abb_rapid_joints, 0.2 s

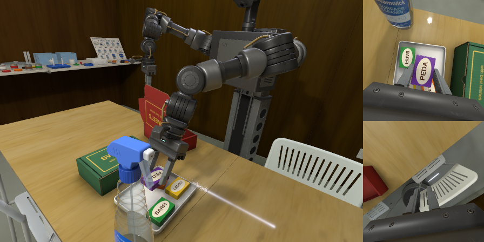R joints 116 37 -118 115 -71 13 -8, 482 -272 182, 0 0 -100, -12 -99 0, 18. L joints 94 26 -117 65 -54 -8 -33, 733 320 85, 43 11 -90, 26 -97 0, 47. Torso joints 673. Base. Camera 931 698 457, -53 -74 -42, -83 56 7
T_ROB_R: MoveAbsJ [115.8,37.0,-118.2,115.1,-70.6,13.4,-8.0], vmax, fine, tool0;
T_ROB_R: g_MoveTo 18.5;
T_ROB_L: MoveAbsJ [94.5,25.7,-117.5,65.4,-53.8,-7.8,-32.6], vmax, fine, tool0;
T_ROB_L: g_MoveTo 47.4;
Set_torso [672.5];
Set_base [0.0,0.0,0.0];

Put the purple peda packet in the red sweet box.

T_ROB_R: MoveAbsJ [115.9,37.1,-118.2,115.1,-70.7,13.5,-8.1], vmax, fine, tool0;
T_ROB_L: MoveAbsJ [96.1,27.0,-113.9,77.4,-70.8,-16.4,0.0], vmax, fine, tool0;
T_ROB_L: g_MoveTo 45.9;
Set_torso [671.7];
